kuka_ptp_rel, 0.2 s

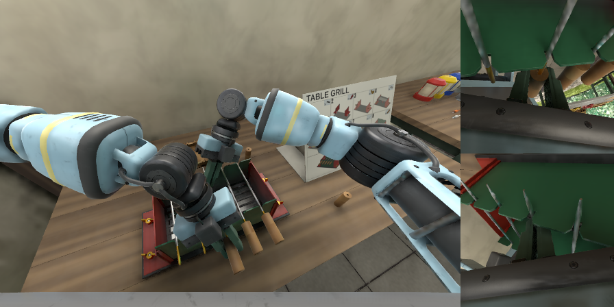R joints 110 10 -82 78 119 -89 -140, 431 58 120, -53 32 -78, 32 -78 -54, 4. L joints 127 30 -104 130 -69 48 105, 278 -3 111, -34 -46 -82, 35 -87 35, 20. Torso joints 394. Base. Head 0 47. Camera 199 0 478, 69 0 -73, 0 -100 0

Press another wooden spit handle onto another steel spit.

R: PTP_REL {A1 -0.01, A2 -0.03, A3 0.00, A4 -0.06, A5 0.00, A6 -0.02, A7 -0.03}
R: GRIP(0.0)
L: PTP_REL {A1 -0.54, A2 1.23, A3 0.58, A4 -1.74, A5 1.68, A6 1.72, A7 -3.12}
L: GRIP(0.2)
